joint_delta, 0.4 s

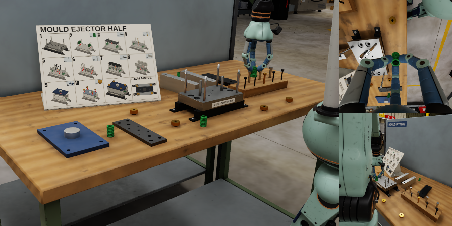R joints -48 -2 133 -5 45 -92, 211 232 1076, 1 1 -100, -81 59 0, 16, tips 0 -16 146, 14 8 146, -14 8 146. Torso joints 318. Base. Camera -606 1267 1380, 72 -60 -35, -63 -78 4

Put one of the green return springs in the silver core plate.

R598546372509577448485t500510496i487493493m513492493
